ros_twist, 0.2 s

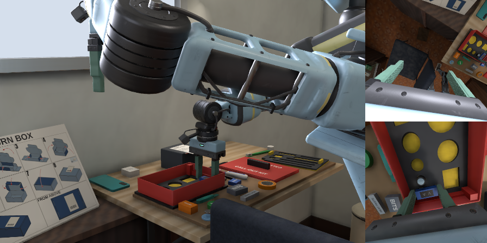R 529 -146 45, 1 0 -100, 97 -24 1, 53. L 490 296 376, 1 0 -100, 0 -100 0, 110. Base. Camera 3 867 438, 51 -84 -19, -86 -52 -1

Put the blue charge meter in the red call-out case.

right_twist: {linear: {x: -0.003, y: -0.001, z: -0.012}, angular: {x: 0.00, y: 0.00, z: 0.00}}
right_gripper: {position: 0.050}
left_twist: {linear: {x: 0.000, y: 0.000, z: 0.000}, angular: {x: 0.00, y: 0.00, z: 0.00}}
left_gripper: {position: 0.110}
cmd_vel: {linear: {x: 0.000, y: 0.000}, angular: {z: 0.00}}
